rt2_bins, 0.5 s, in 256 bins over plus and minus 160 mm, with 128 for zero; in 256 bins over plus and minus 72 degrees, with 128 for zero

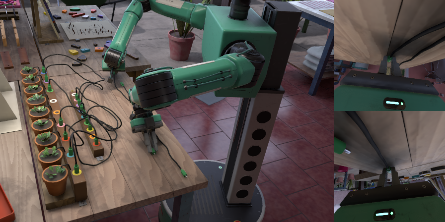R 556 -321 16, 3 -71 -70, 100 5 0, 13. L 379 309 16, -25 65 -71, -93 -36 0, 13. Camera 465 1272 803, -11 -84 -54, -99 8 8

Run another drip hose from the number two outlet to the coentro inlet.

0 133 149 176 141 104 122 254 135 116 175 114 112 140 254
